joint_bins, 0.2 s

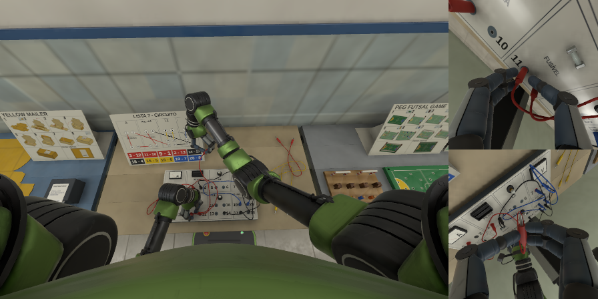R joints -34 32 73 24 -109 160, 448 80 208, -54 -35 -76, -20 -83 52, 7, tips 0 -13 128, 12 11 130, -12 11 130. L joints -13 -33 124 21 -77 152, 209 146 61, -37 5 -93, 66 -68 -30, 15, tips 0 17 145, 12 -17 146, -12 -14 146. Torso joints 716. Base. Head 0 62. Camera 96 1 904, 47 0 -88, 0 -100 0

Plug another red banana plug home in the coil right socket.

128 128 128 128 128 128 0 128 128 128 128 128 128 128 128 128 129 128 130 128 126 128 41 128 126 127 128 128 128 128 128 128 128 128 128 128 128 128
